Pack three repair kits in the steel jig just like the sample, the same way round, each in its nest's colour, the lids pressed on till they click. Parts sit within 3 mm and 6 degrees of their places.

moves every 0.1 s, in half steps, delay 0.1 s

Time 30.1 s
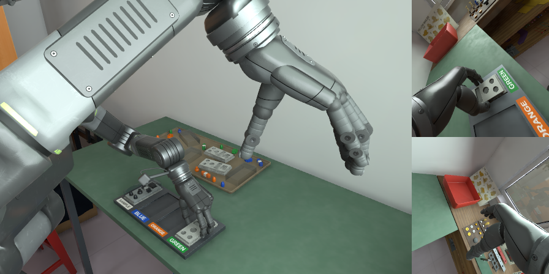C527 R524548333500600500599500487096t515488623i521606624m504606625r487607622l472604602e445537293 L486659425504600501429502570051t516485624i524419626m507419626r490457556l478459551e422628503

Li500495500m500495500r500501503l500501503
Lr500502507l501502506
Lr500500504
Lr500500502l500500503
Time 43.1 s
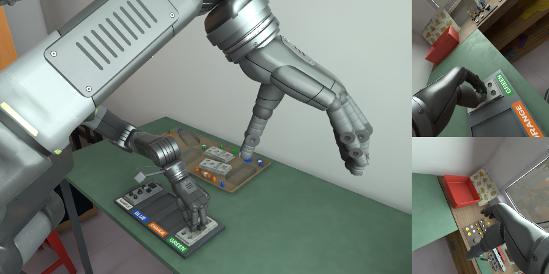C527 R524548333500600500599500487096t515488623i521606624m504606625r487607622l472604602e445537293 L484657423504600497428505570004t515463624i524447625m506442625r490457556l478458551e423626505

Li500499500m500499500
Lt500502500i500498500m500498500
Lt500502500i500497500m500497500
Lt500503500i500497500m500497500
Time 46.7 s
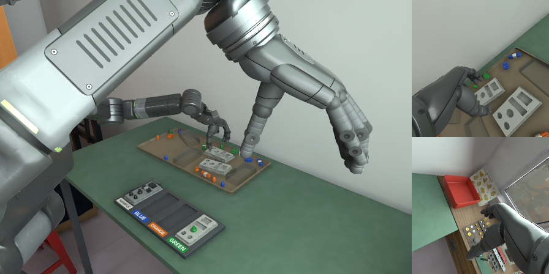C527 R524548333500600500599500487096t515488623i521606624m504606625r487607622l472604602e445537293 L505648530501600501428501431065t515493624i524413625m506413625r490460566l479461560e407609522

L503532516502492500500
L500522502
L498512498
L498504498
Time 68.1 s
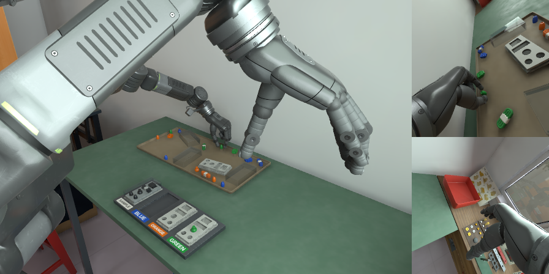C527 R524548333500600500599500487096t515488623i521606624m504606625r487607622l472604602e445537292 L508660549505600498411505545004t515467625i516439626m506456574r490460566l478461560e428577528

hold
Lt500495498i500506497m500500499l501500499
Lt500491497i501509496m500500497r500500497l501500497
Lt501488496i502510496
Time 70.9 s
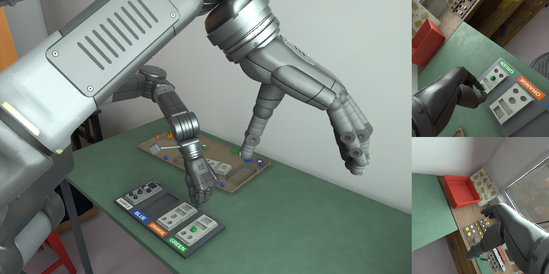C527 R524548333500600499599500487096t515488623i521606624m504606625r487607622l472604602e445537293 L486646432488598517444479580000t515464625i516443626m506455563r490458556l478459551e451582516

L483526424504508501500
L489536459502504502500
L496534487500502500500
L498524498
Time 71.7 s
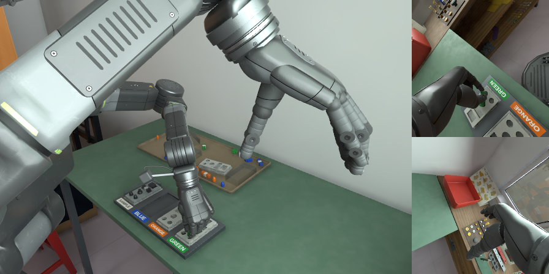C527 R524548333500600500599500487096t515488623i521606624m504606625r487607622l472604602e445537292 L482654415488597521450476583000t515464625i516443626m506455563r490458556l478459551e463590502

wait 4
L500498502
hold
hold
L498498500
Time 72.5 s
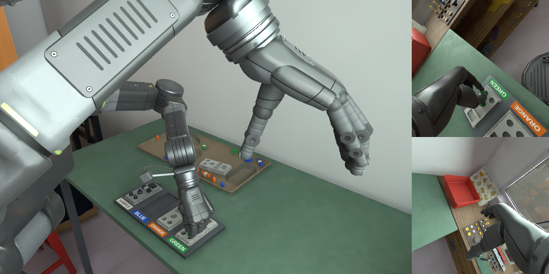C527 R524548333500600500599500487096t515488623i521606624m504606625r487607622l472604602e445537292 L483654415488597521450476583000t515464625i516443626m506455563r490458556l478459551e462590502

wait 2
L496502499
L496506499502500500500
L496506499
L500504500
L502502498
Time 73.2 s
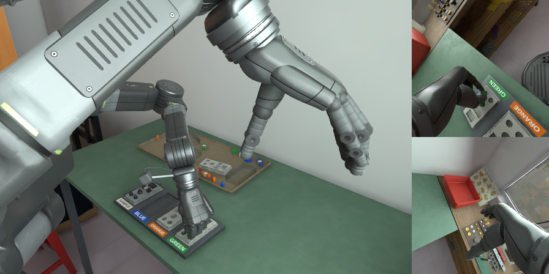C527 R524548333500600500599500487096t515488623i521606624m504606625r487607622l472604602e445537292 L482655415488597522450475583000t515464625i516443626m506455563r490458556l478459551e463590502

L501500496498500498500
L498500498486500490500
L495500505473500482500
L492502512464500478500
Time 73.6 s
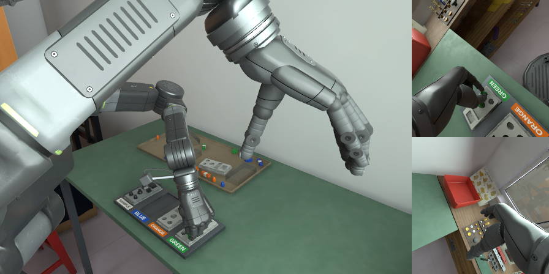C527 R524548332500600500599500487096t515488623i521606624m504606625r487607622l472604602e445537292 L483656415490598518449479584000t515465625i516444626m506455563r490458556l478459551e461591503

L490502514466500480500
L492502510478500488500
hold
L498500500498500498500
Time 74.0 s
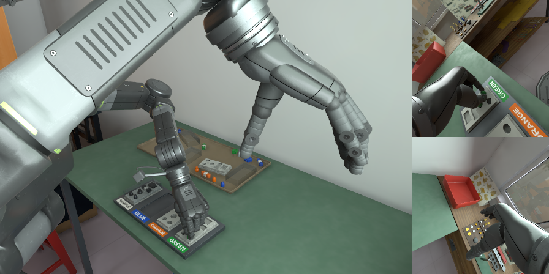C527 R524548333500600500599500487096t515488623i521606624m504606625r487607622l472604602e445537292 L482657416503600497448504586000t515464625i516444626m506455562r490458556l478459551e450592513

hold
hold
hold
Lt501494498i501506498
Lt500501500i500501500
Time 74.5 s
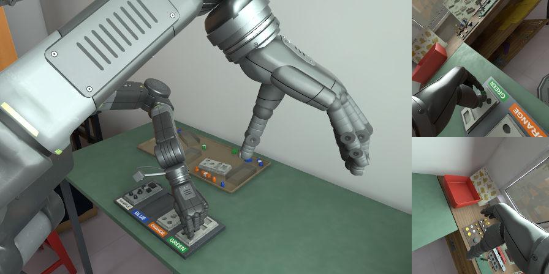C527 R524548333500600500599500487096t515488623i521606624m504606625r487607622l472604602e445537293 L482657416503600496448505585000t515464625i516443626m506455562r490458556l478459551e449592513

Li500499500
Lt500502500i500499500
Lt500503500i500499499
Lt500504500i500498499
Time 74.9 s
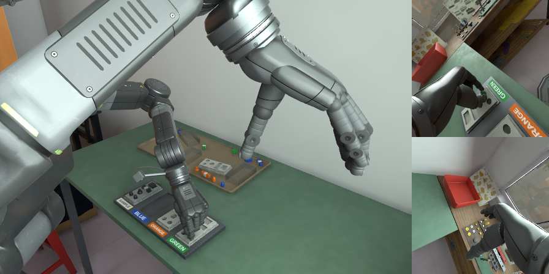C527 R524548333500600500599500487096t515488623i521606624m504606625r487607622l472604602e445537293 L482657416503600496448505585002t515465624i516441626m506455562r490458556l478459551e450592513

Lt500509500i499492499m500501504r500501504l500500502
Lt500510500l500501503
Lt500509500i499495500m500501508r500501507l500502506
Li500499500m500500505
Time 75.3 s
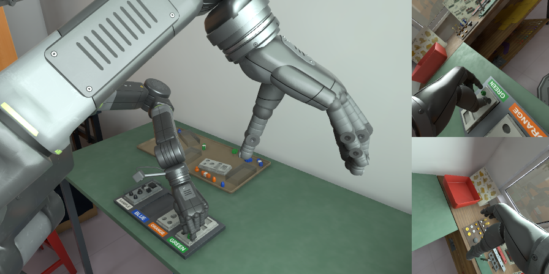C527 R524548333500600500599500487096t515488623i521606624m504606625r487607622l472604602e445537293 L482657416503600496448505585013t515473624i515434625m506456566r490459560l478459554e450592513

Lm500500503r500500504l500500503
Lt500502501i500501500m500500502l501500502
L498490500t500501501m500500502r500500502
L498478500t500500501m500500502
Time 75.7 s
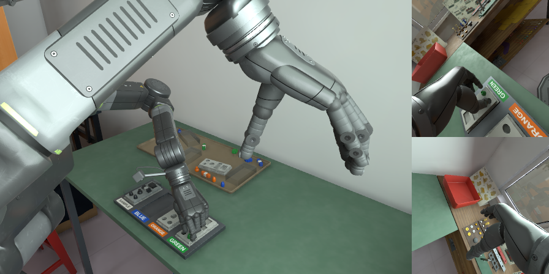C527 R524548333500600500599500487096t515488623i521606624m504606625r487607622l472604602e445537293 L482657416503600496448505585016t515476624i515433625m506457571r490459565l479461558e450592513

L501460516500496500500t500497500m500500502l500500501
L500446547500488500500t500496500m500500502
L500450583500478500500
L500470616500470500500
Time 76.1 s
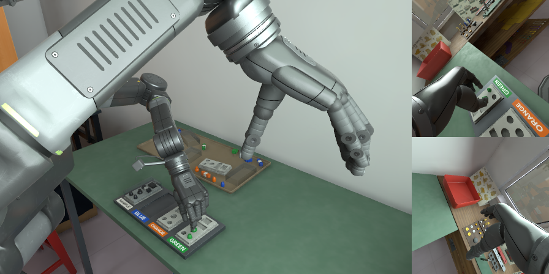C527 R524548332500600500599500487096t515488623i521606624m504606625r487607622l472604602e445537292 L482649422503600497444505583013t515473625i515434625m506457573r490460566l479461559e447588517

L501490634500466500500
L502496640500464500500
L502498640500462500500
L502498638500464500500
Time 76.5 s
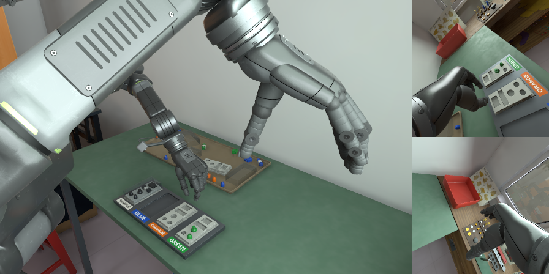C527 R524548333500600500599500487096t515488623i521606624m504606625r487607622l472604602e445537292 L483646449504600497426505567012t515472625i515434625m506457574r490460566l479461559e426576529

L502500638500464500500
L504498639500464500500e416452508
L502498640500462500500
L504496639500462500500
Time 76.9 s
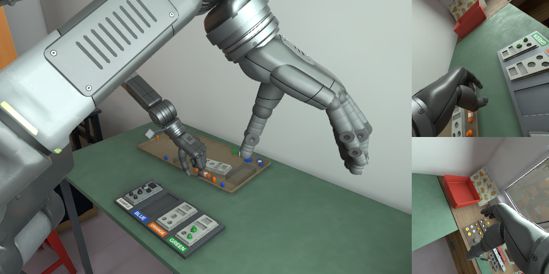C527 R524548333500600500599500487096t515488623i521606624m504606625r487607622l472604602e445537293 L483646477505600498411505546012t515472625i515434625m506457574r490460566l479461559e407565533

L500504628500466500500
L501510613500470500500
L502522583502478500500
L502532546502488500500
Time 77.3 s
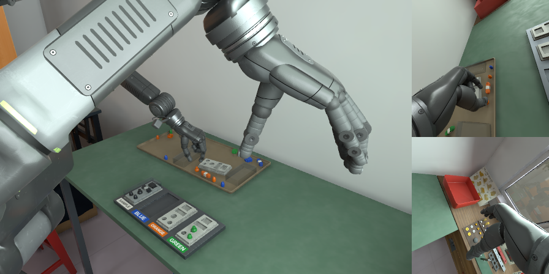C527 R524548333500600500599500487096t515488623i521606624m504606625r487607622l472604602e445537293 L484648502505600498403506524012t515472625i515434625m506457574r490460566l479461559e397558532

L501532516
L501522504500498500500
L500512500
hold
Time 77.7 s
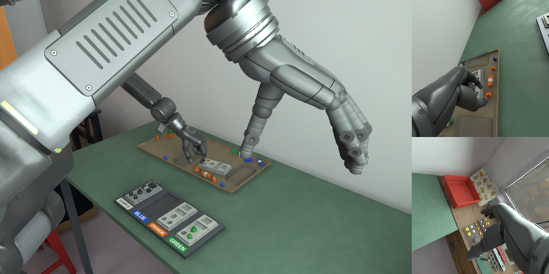C527 R524548333500600500599500487096t515488623i521606624m504606625r487607622l472604602e445537292 L484654506505600498402505521012t515472625i515434625m506457574r490460566l479461559e399560532

hold
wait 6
L499498496
hold
hold
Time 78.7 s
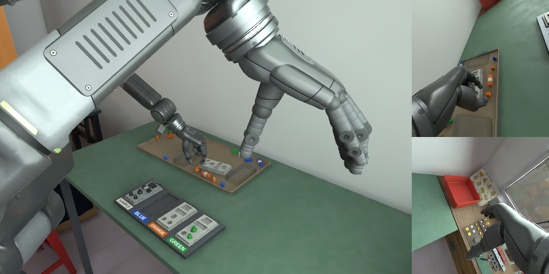C527 R524548333500600500599500487096t515488623i521606624m504606625r487607622l472604602e445537292 L484655506505600499402506520012t515472625i515434625m506457574r490460566l479461559e399560533

hold
L500510498
L499522496
L499528496
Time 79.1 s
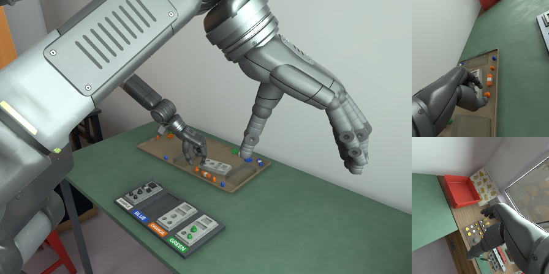C527 R524548333500600500599500487096t515488623i521606624m504606625r487607622l472604602e445537292 L484656506505600499402505521012t515472625i515434625m506457574r490460566l479461559e400561533

L500524498
hold
L498502498
hold
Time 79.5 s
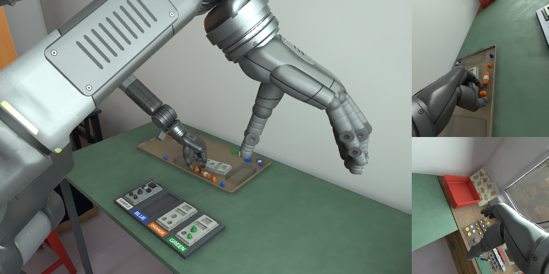C527 R524548333500600500599500487096t515488623i521606624m504606625r487607622l472604602e445537292 L484660506505600499402505521012t515472625i515434625m506457574r490460566l479461559e402564533

hold
L500498500
hold
hold
hold
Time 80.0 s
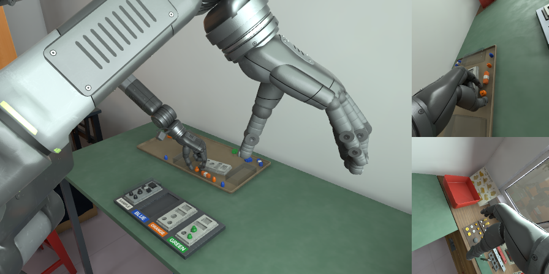C527 R524548333500600500599500487096t515488623i521606624m504606625r487607622l472604602e445537292 L484660506505600499402506521012t515472625i515434625m506457574r490460566l479461559e402564533

Lt500495500i500504500
hold
Lt500495500i500505500
Lt500494500i500505500m500500501
Li501505500
